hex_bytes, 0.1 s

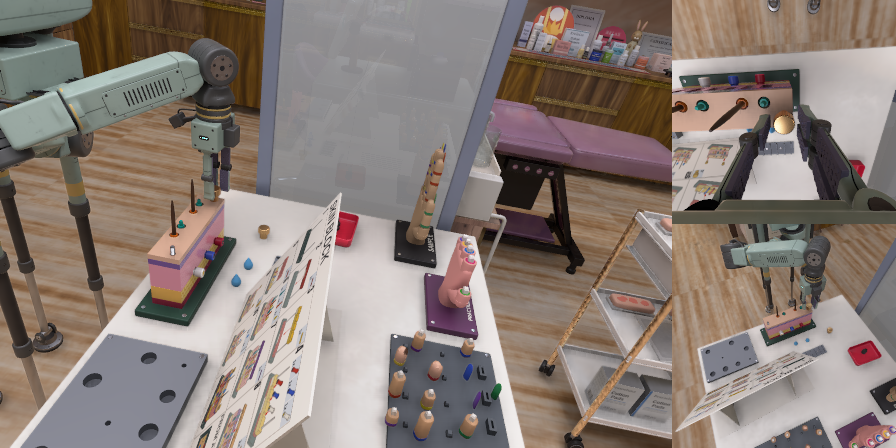R -185 459 810, 0 100 0, 19 0 98, 34. Camera 622, 8 53 84, 99 -14 0

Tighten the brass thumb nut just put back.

8007FF8007FB800555B68
